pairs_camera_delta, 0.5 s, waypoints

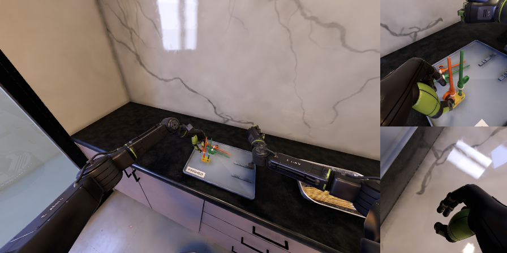R 391 38 710, 81 -23 54, -58 -50 64, 18, tips 15 31 124, 23 63 125, 7 63 125, -10 40 66, -21 39 59. L 64 112 668, 38 87 32, -65 49 -58, 17, tips 15 -24 124, 15 -69 125, 7 -43 71, -10 -40 64, -21 -39 58. Base. Camera 606, 0 -78 -62

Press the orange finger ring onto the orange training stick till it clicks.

R: position x=+0 y=+0 z=+0 grip=+1 thumb thumb_x=+0 thumb_y=+0 thumb_z=+0 index index_x=+0 index_y=+0 index_z=+0 middle middle_x=+0 middle_y=+0 middle_z=+0 ring ring_x=+0 ring_y=+0 ring_z=+0 little little_x=+0 little_y=+0 little_z=-1 | L: position x=-51 y=-34 z=+21 rotation rx=+0.0 ry=+0.0 rz=+0.0 grip=+1 thumb thumb_x=+0 thumb_y=+0 thumb_z=+0 index index_x=+0 index_y=+0 index_z=+0 middle middle_x=-1 middle_y=+0 middle_z=+3 ring ring_x=+0 ring_y=+0 ring_z=+2 little little_x=+0 little_y=+0 little_z=+1 | base forward=+0 left=+0 turn_left=+0.0
